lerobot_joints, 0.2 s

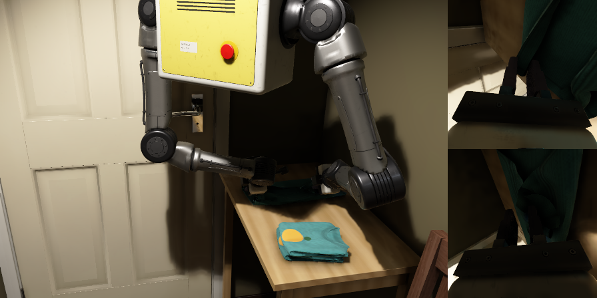R joints -10 28 -30 96 55 -21 49, 379 -155 824, 59 58 -56, -40 -39 -83, 20. L joints -10 2 -58 88 -56 -94 16, 247 41 815, 54 54 -64, -45 -45 -77, 19. Torso joints 682. Base. Camera -854 -531 1438, 79 49 -37, 53 -85 2
{"right_j1.pos": -9.8, "right_j2.pos": 28.3, "right_j3.pos": -29.5, "right_j4.pos": 95.7, "right_j5.pos": 54.8, "right_j6.pos": -21.4, "right_j7.pos": 48.6, "right_grip.pos": 21, "left_j1.pos": -10.0, "left_j2.pos": 1.8, "left_j3.pos": -57.7, "left_j4.pos": 87.7, "left_j5.pos": -56.1, "left_j6.pos": -94.3, "left_j7.pos": 15.7, "left_grip.pos": 20, "t1.pos": 682.0, "forward.pos": 0.0, "left.pos": 0.0, "turn_left.pos": 0.0}

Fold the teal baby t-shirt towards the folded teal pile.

{"right_j1.pos": -9.9, "right_j2.pos": 28.4, "right_j3.pos": -29.5, "right_j4.pos": 95.9, "right_j5.pos": 54.7, "right_j6.pos": -21.5, "right_j7.pos": 48.7, "right_grip.pos": 22, "left_j1.pos": -10.0, "left_j2.pos": 1.8, "left_j3.pos": -57.7, "left_j4.pos": 87.7, "left_j5.pos": -56.0, "left_j6.pos": -94.3, "left_j7.pos": 15.7, "left_grip.pos": 20, "t1.pos": 682.0, "forward.pos": 0.0, "left.pos": 0.0, "turn_left.pos": 0.0}
